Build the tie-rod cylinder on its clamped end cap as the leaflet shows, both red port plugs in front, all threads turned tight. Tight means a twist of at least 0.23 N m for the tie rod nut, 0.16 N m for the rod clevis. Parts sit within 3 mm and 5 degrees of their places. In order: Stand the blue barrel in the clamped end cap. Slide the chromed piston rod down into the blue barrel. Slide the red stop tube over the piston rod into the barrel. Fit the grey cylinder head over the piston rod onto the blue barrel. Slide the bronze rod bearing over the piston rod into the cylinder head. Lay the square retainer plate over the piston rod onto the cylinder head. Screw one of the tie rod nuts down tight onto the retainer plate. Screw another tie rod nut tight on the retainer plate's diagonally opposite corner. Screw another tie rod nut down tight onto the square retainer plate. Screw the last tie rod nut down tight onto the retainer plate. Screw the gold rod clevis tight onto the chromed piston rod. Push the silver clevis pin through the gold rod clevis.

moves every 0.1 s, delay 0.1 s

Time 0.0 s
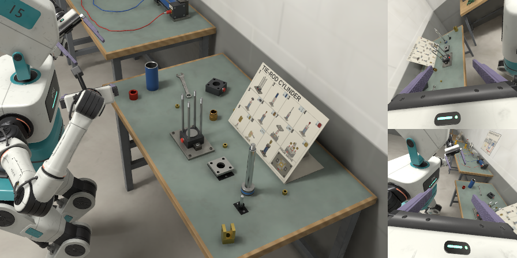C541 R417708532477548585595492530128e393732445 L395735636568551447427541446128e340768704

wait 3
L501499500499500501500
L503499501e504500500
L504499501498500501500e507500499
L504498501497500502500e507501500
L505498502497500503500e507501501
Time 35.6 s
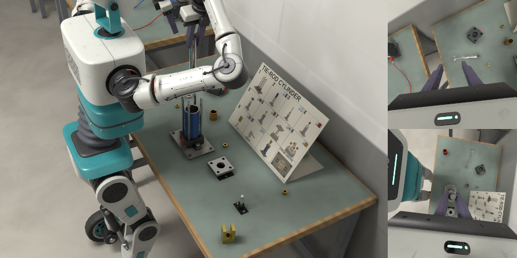C541 R496704598485594530589500546024e524676514 L474745707524594524530516406060e386695707

R500505499e501503498
R500499499500500500500e500500499
Re500500499
hold
hold
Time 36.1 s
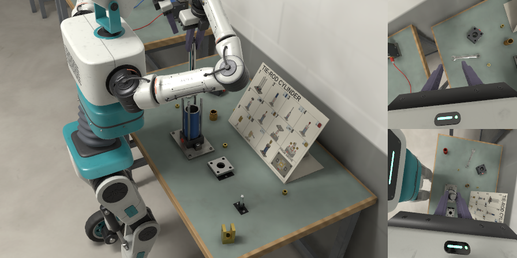C541 R496707598485594530589500546024e524677514 L474745707524594524530516406060e386695707

hold
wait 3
R499502500
R499509500501499501500
R499517499
R500523499
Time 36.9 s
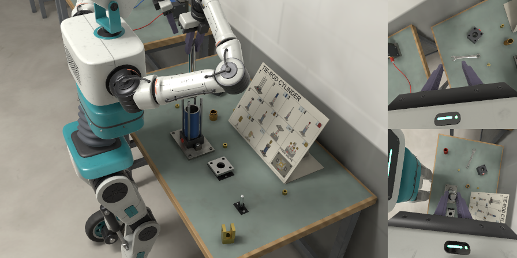C541 R495711598484594530588500547024e525679513 L474745707525594524530516406060e386695707

R500525499499500500500e502510495
R500524499e501508496
R500517499
R499509499
R499504500
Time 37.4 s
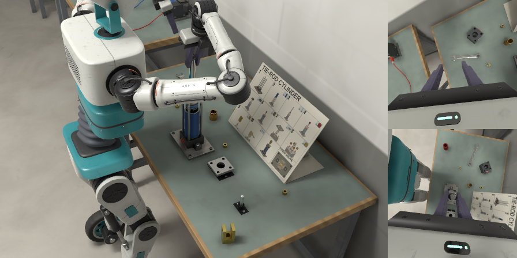C541 R496724598484594530588500547024e526686510 L475745707524594524530516406060e386695707

R499504499
R500505499
R500507499
R500514500
R500521500
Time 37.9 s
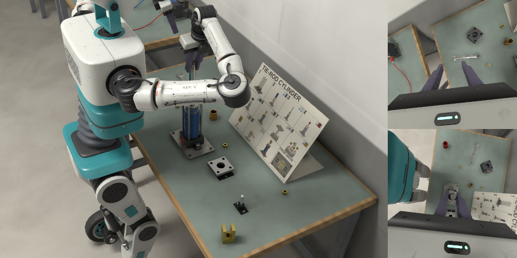C541 R496730598484594530588500547024e526688510 L475745707525594524530516406060e386695707

R500525499
R499526499
R499526500
R499526500
R500524500
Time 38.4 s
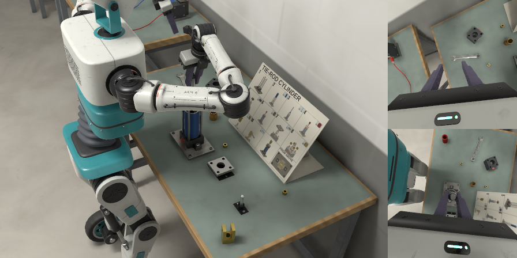C541 R496746598484594530588500547024e527696508 L475745707524594524530516406060e386695707

R500522499e499509498
R499515499e499505499 Le499499500
R499507499e500504498
R500503500e500503499
R500504499e500503499
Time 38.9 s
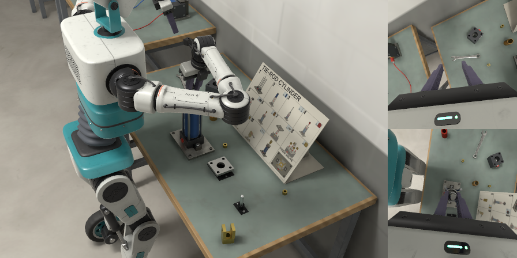C541 R496756598484594530588500547024e527701507 L475745707525594524530516406060e386694707

Re499500498
R499499499
hold
hold
R500497499
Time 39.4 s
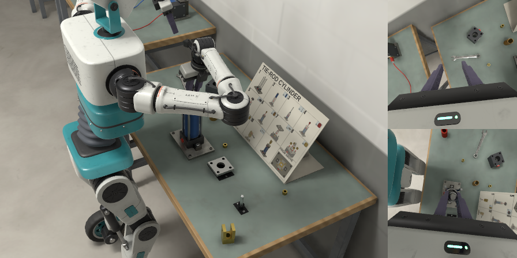C541 R495757598484594530588500547024e527702506 L474745707525594524530516406060e386695707

hold
hold
R500497500
R500496499
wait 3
R500496500500500500512
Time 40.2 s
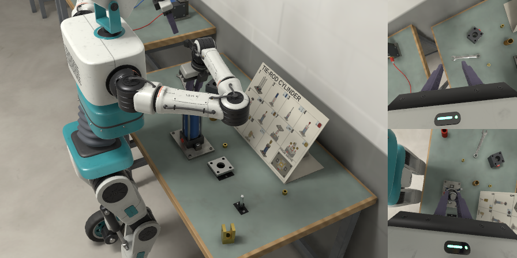C541 R496757598484594530588500547024e527702506 L475745707524594524530516406060e386695707

R499500500
hold
hold
hold
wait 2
R500499500 L499501499500501500510
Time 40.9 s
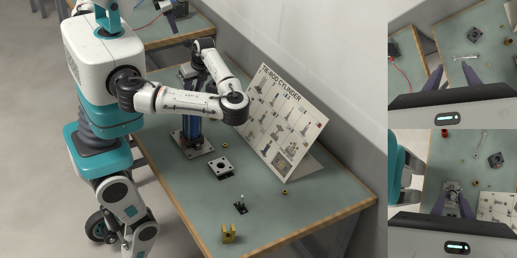C541 R495757598484594530588500547036e527702506 L474745707525594524530516406060e386694707

R500491500 L497508496500502501500
R500482501 L495517493500505502500
R500473501 L492530492500509503500
R500469501 L489540493500514504500
R501472500499501500500 L487546497501518505500
